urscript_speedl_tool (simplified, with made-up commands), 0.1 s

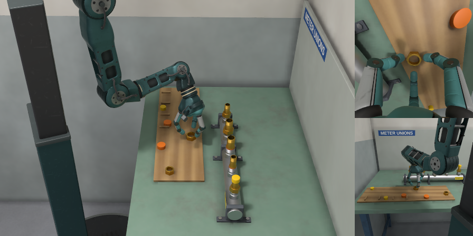R 52 1088 1386, 0 100 0, -66 0 75, 48, tips 0 -32 152, 28 16 152, -28 16 152. Base. Camera 1960, 0 60 80, 100 0 0

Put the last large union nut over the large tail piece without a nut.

speedl(in_tool([0.000, 0.000, 0.061, 0.00, 0.00, 0.00]), a=5)
rq_move(171)
set_thumb([0.000, 0.000, 0.000])
set_index([0.000, 0.000, 0.000])
set_middle([0.000, 0.000, 0.000])
set_base([0.000, 0.000, 0.00])
